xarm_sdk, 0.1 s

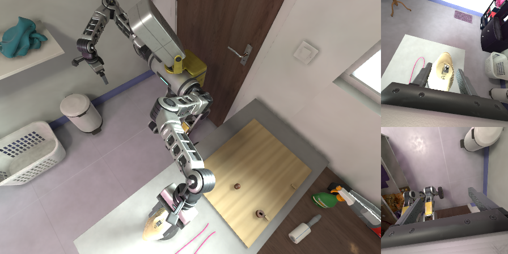R 327 -332 962, 0 0 -100, 0 -100 0, 110. L 513 516 1187, 70 1 -71, 2 -100 0, 59. Base. Camera 477 542 1827, -35 -30 -89, -75 66 8
right.set_servo_cartesian([327.5, -331.7, 961.8, -180.0, 0.0, 0.0])
right.set_gripper_position(850)
left.set_servo_cartesian([513.4, 516.1, 1187.4, -179.9, -44.5, 0.9])
left.set_gripper_position(457)
base.move(0.0, 0.0, 0.0)

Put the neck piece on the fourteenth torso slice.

right.set_servo_cartesian([327.3, -331.7, 961.8, -180.0, 0.0, 0.0])
left.set_servo_cartesian([483.7, 516.9, 1205.2, -179.9, -44.6, 1.2])
base.move(0.2, 0.0, 0.0)
